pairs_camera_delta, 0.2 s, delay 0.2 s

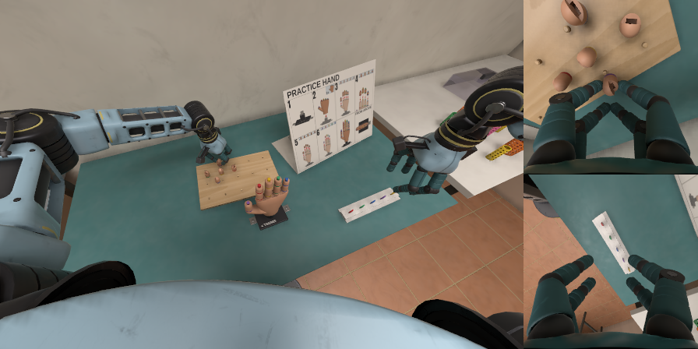R 351 11 434, 0 55 83, 14 -83 55, 45, tips 19 -31 131, 19 31 131, -19 31 131, -19 -31 131. L -160 -68 684, 6 41 91, -94 -30 20, 18, tips 19 17 131, 19 -18 132, -19 -7 131, -19 7 131. Base. Camera 568, 0 -55 -83

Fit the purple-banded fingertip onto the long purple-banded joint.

R: rotation rx=+0.0 ry=+0.0 rz=+0.0 thumb thumb_x=+0 thumb_y=-1 thumb_z=+0 index index_x=+0 index_y=+1 index_z=+0 middle middle_x=+0 middle_y=+1 middle_z=+0 ring ring_x=+0 ring_y=+0 ring_z=+0 | L: grip=-17 thumb thumb_x=+0 thumb_y=-7 thumb_z=-2 index index_x=+0 index_y=+10 index_z=-4 middle middle_x=+0 middle_y=+7 middle_z=-4 ring ring_x=+0 ring_y=-7 ring_z=-4 | base forward=+0 left=+0 turn_left=+0.0
